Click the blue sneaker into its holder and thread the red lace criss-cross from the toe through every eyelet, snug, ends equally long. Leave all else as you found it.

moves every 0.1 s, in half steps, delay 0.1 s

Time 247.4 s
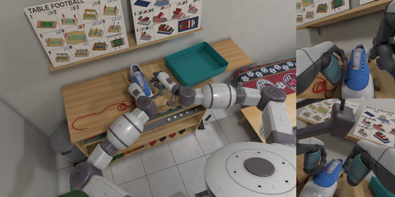C557 R506731430443568546469431565000t529554600i526559653m509555593e660712385 L481742422499583556574538444000t524449632i532436635m509445579e428732289

R514538467502540547500e462622459
R512540466502542547500e450618456
R511538470502538543500
R506526479503526529500
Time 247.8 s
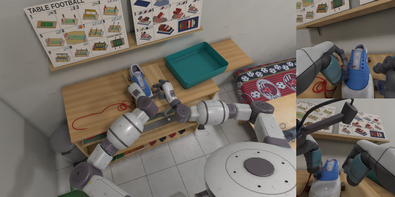C557 R509737424439549562510427568000t529554600i526559653m509555593e655735376 L481742422499583556574538444000t524449632i532436635m509445579e428732289

hold
hold
hold
hold
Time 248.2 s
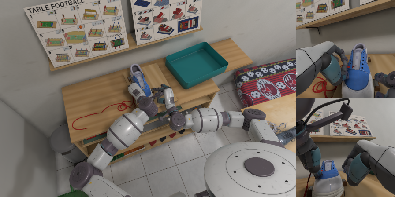C557 R510740422441541569527429565000t529554600i526559653m509555593e650744372 L481742422499583556574538444000t524449632i532436635m509445579e428732289

hold
Lt501493496i498508495m500500501
Lt500499498i497502497m500501506
Lt500506500i496492499m499499509
Lt501509501i497489500m499501512
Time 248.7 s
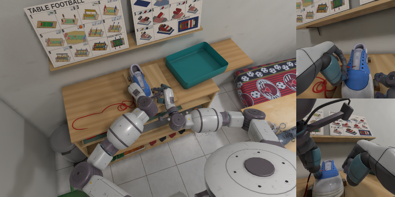C557 R510740422441541569527429565000t529554600i526559653m509555593e649744372 L481742422499583556574538444000t523450632i529436635m509445582e428732289

Lt501510502i497489501
Lt501509502i498493501m500501505
Lt501508502i499498500
Lt501507502i500501500
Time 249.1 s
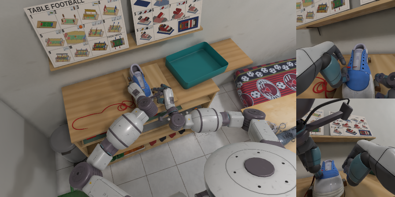C557 R510740422441541569527429565000t529554600i526559653m509555593e649744372 L480742422499583556574538444001t524457632i526424635m508446592e428732289

hold
hold
Lt501506502
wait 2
Lt502505503
L504502501
L505490498
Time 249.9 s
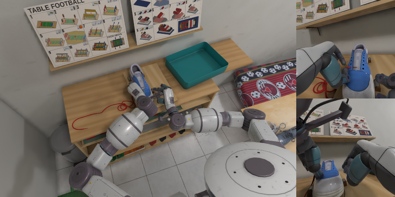C557 R510740422441541569527429565000t529554600i526559653m509555593e649744372 L480742422500583556574538444003t524459633i527425635m508446593e428732289

L505484498495504502500t500499500i500501500
L504482501488518504500t499493497i500503499m500500498e484466503
L502484507481528506500t499490496i501505498m500501496e478454503
L500488511477532505500t499498499i500501500m500500501e479452505
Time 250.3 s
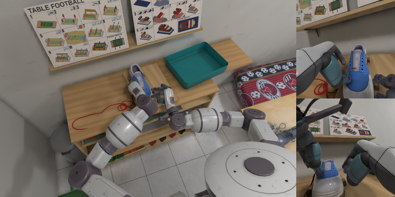C557 R510740422441541569527429565000t529554600i526559653m509555593e649744372 L481739422501585552570537439004t525460634i527426635m508446592e427729289

L502490513475532504500t500501501i500499501e482454508
L503490514475534504500e486454510
L505490510482528504500
L501494504491514501500i500499500
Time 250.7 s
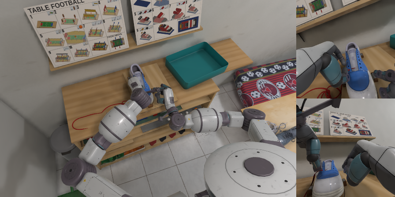C557 R510740422441541569527429565000t529554600i526559653m509555593e649745372 L482738423508593536552527419001t524457633i527427635m508446593e423719291

L500500500
hold
hold
L512498502487504512500
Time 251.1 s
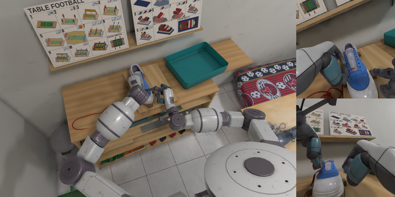C557 R510740422441541569527429565000t529554600i526559653m509555593e649744372 L483737424509594532546524415001t524458634i527426635m508446593e422717292

L524496504476508525500
L533494508470510532500
L530496506470508532500e532454571
L524498504474508525500e530458560
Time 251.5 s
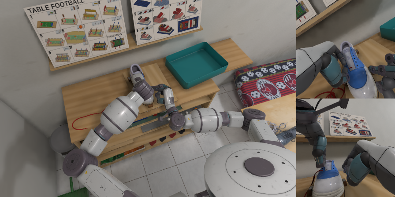C557 R510740422441541570527429565000t529554600i526559653m509555593e649744372 L486737424497598519539518410001t524458634i527426635m508446593e426712301

L517504506481506519500
L506510506490504511500
L500516506
L498516506
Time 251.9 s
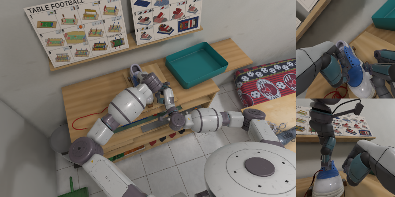C557 R510740422441541569527429565000t529554600i526559653m509555593e649744372 L489738424483598505533511406001t524458634i527426635m508446593e431706311

L499512504
L499510504
L499510504t500498500i500502500
Lt500495500i500505500
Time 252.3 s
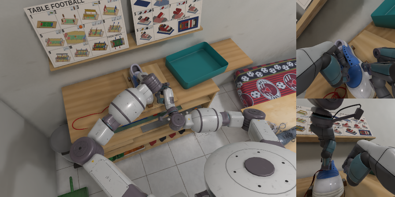C557 R510740422441541569527429565000t529554600i526559653m509555593e649744372 L489740425483598505533511406001t524458634i527426635m508446593e432707310

Lt500495500
L500500500t500496500i501505500
Lt500496500i501505500
Lt500496500
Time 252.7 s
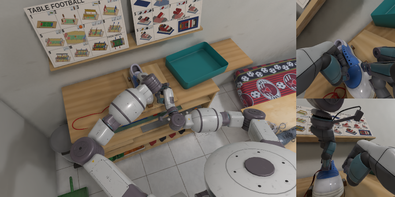C557 R510740422441541569527429565000t529554600i526559653m509555593e649744372 L489741426483598505533511406000t524453634i527431635m508446593e432708311

Lt500500499i500501499
Lt500498498i500503498m500500498
Lt500496497i500505497m500501496
Li501505498
Lm500500496
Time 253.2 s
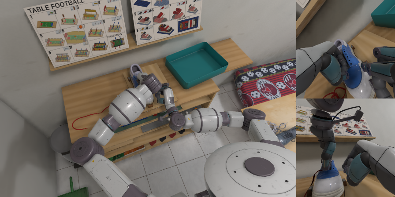C557 R510740422441541569527429565000t529554600i526559653m509555593e649744372 L489741426483598505533511406000t524451633i528434635m508446591e432708310

Lm500500496
Lt500495498m500500496
Lm500500496
Lm500500496
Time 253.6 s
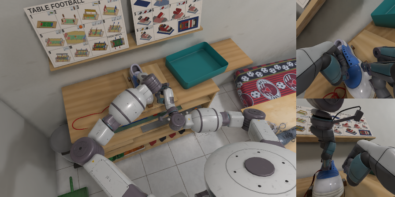C557 R510740422441541569527429565000t529554600i526559653m509555593e649744372 L489741426483598505533511406000t525451633i528435635m508446586e432708310

L501500498m500500496
Lm500500496
L500500500m500499497
hold
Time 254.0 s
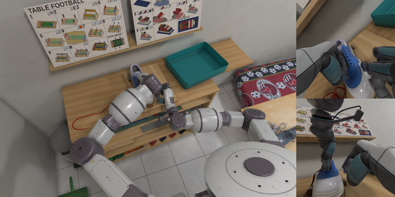C557 R510740422441541569527429565000t529554600i526559653m509555593e649744372 L489741426483598505533511406000t525450633i528434635m508446581e432708310

Lm500498498
R508490501496496501500 Lt501493497i501507497m500499499
R525474501487488500500 Lt501492496i501508496
R540460500481482500500 L503496499t501491495
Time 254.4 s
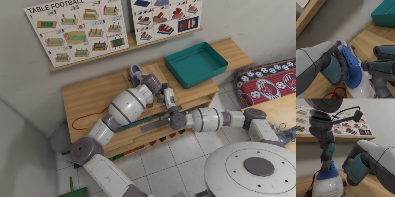C557 R511739422439542567526430567000t529554600i526559653m509555593e650744372 L489741426483598505533511406000t525450633i528435635m508444579e432708310

R546456497478478501500e583438506 L508488496i502508495
R546458495478478501500e582432504 L511484498
R544456497478480501500e578432501 L513482498
R543458498478480501500e576430495 L517480500
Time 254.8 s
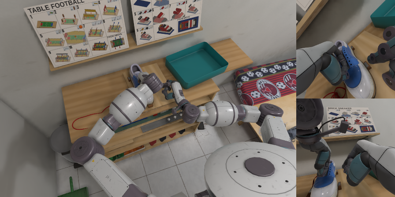C557 R520731421430551551515441580000t529554600i526559653m509555593e666732373 L490739425483598505533511406000t525450633i529435635m508444579e432707311

R543458498478478501500 L520476499
R545458499478478501500 L522474497
R543458498478478501500 L523472495
R534466500485484501500 L521472495
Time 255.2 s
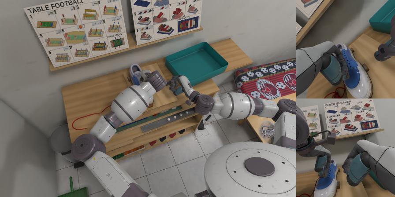C557 R529722419424556532503455589000t529554600i526559653m509555593e681718372 L494734425483598505533511406000t525450633i529435635m508444579e434705314

R517482500492492499500 L513474494e503482510
L507478492
L501478490
L501484492
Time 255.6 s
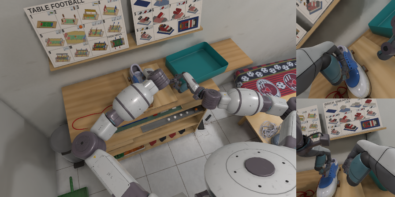C557 R532719419422558524498460591000t529554600i526559653m509555593e688711370 L497729423483598505533511406000t525450633i529435635m508444579e434702315

hold
L501498498
hold
L500500500
L497490497505500491500
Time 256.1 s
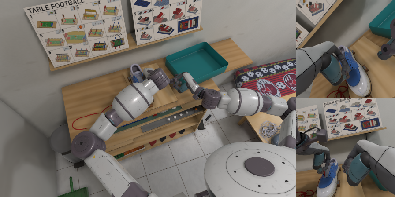C557 R532719419422558524498459591000t529554600i526559653m509555593e688711370 L497727422483598505533511406000t525450633i529435635m508444579e434702315

L492470493515502476500
L485456488524504464500
L481450487528504459500e452528427
L481452487528504457500e455530424
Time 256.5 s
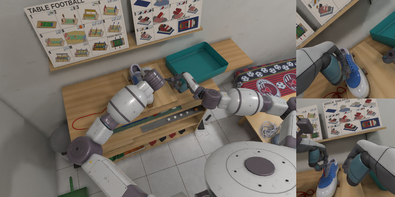C557 R532719419422558524498460591000t529554600i526559653m509555593e688711370 L496722422497599515533515407000t525450633i529435635m508444579e429705308

L483452488528504457500e461534424
R502500501 L488450487525504460500e471530434
L490446486518504466500e478518450
L495438485514504473500e481506464
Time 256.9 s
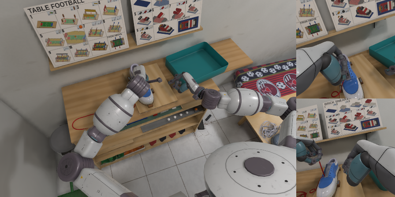C557 R532719419422558524498460591000t529554600i526559653m509555593e688711370 L494711419526591532536522409000t525450633i529435635m508444579e421711294

L497434484510504478500e485496476
L500430483509506480500e488492481
L502428484509506480500e489490483
L500430483507504479500
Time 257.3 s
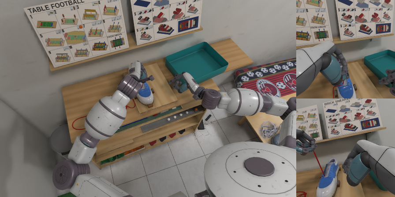C557 R532719419422558524498459591000t529554600i526559653m509555593e688711370 L494697416542582539537523410000t525450633i529435635m508444579e418710288

L500430483507504479500
L500432483509506480500
L500432483509506480500
L500430483507506481500
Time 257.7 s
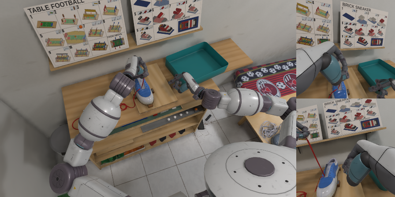C557 R532719419422558524498459591000t529554600i526559653m509555593e688711370 L495682413555573542537523410000t525450633i529435635m508444579e417709286

L502430484507506481500e492486493
L502430484507504479500
L500430483509504480500
L501446485507504486500
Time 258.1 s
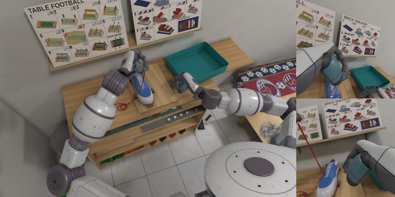C557 R532719419422558524498460591000t529554600i526559653m509555593e688711370 L496666409566562543537523410000t525450633i529435635m508444579e415707284

L500474494
hold
L500502500501500498500
hold
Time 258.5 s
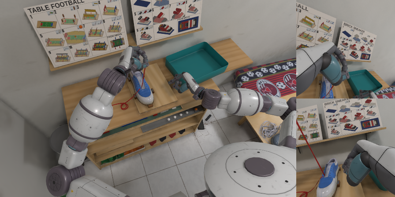C557 R532719419422558525499459591000t529554600i526559653m509555593e688711370 L496659407570556544537524410000t525450633i529435635m508444579e415706284

hold
hold
hold
hold
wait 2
